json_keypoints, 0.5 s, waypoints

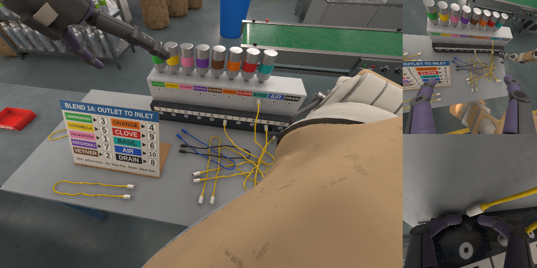R 168 -702 12, 56 -28 -78, 68 69 24, 26, tips 0 -22 130, 0 21 130. L 365 -166 555, 11 -57 -82, -83 -51 25, 126, tips 0 75 146, 0 -74 147. Base. Head -45 52. Camera 67 -58 706, 43 -43 -79, -71 -71 0
{"right": {"points": [101.4, -669.4, 105.9, 152.6, -718.4, 6.3, 184.2, -686.4, 17.6], "thumb": [0.0, -21.9, 130.2], "index": [0.0, 21.1, 130.2]}, "left": {"points": [352.8, -97.4, 652.4, 305.2, -202.8, 572.7, 425.7, -128.6, 536.5], "thumb": [0.0, 74.5, 146.0], "index": [0.0, -74.1, 146.5]}, "base": [0.0, 0.0, 0.000], "head": [-0.785, 0.909]}

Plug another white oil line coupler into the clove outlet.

{"right": {"points": [103.0, -666.5, 98.1, 153.0, -716.3, -1.8, 184.8, -684.2, 9.0], "thumb": [0.0, -21.9, 129.4]}, "left": {"points": [352.4, -97.0, 652.5, 304.8, -202.5, 572.8, 425.4, -128.3, 536.6]}, "base": [0.1, -0.1, 0.000]}
